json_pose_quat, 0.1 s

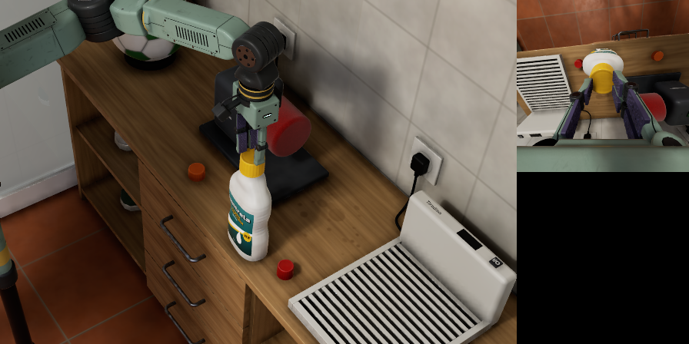R 334 -588 284, 0 -1 -100, 77 63 -1, 33. Camera -840 -735 1439, 69 8 -72, 16 -99 5
{"arm": {"position": [0.334, -0.588, 0.284], "rotation": [0.003, 0.429, 0.903, -0.005], "gripper": 0.033}}

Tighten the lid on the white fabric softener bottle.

{"arm": {"position": [0.336, -0.588, 0.262], "rotation": [0.000, 0.448, 0.894, -0.002]}}
